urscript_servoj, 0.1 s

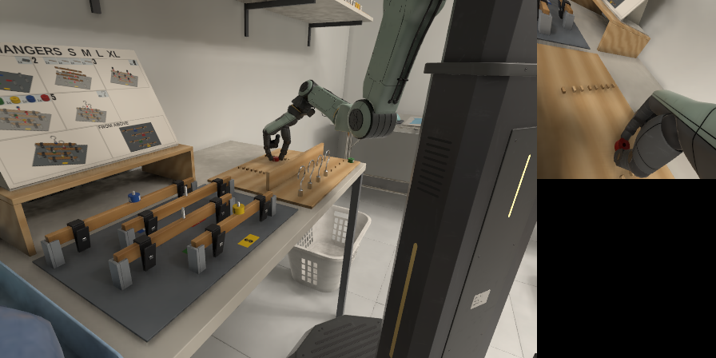R joints 3 9 94 34 -90 -67, 547 99 31, 0 -1 -100, 37 93 -1, 7, tips 20 37 148, 21 74 151, 8 52 83, -13 49 74. Torso joints 683. Base. Camera -430 551 346, 86 -37 -36, -39 -92 2
servoj([0.0461, 0.1547, 1.6457, 0.5979, -1.5631, -1.1672])
rq_move(240)
set_thumb([0.020, 0.037, 0.148])
set_index([0.021, 0.074, 0.151])
set_middle([0.008, 0.052, 0.083])
set_ring([-0.013, 0.049, 0.074])
set_torso([0.683])
set_base([0.000, 0.000, 0.0000])

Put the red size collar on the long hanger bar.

servoj([0.0481, 0.1548, 1.6855, 0.6069, -1.5884, -1.1495])
rq_move(255)
set_thumb([0.020, 0.047, 0.146])
set_index([0.023, 0.062, 0.147])
set_middle([0.008, 0.052, 0.079])
set_ring([-0.013, 0.050, 0.071])
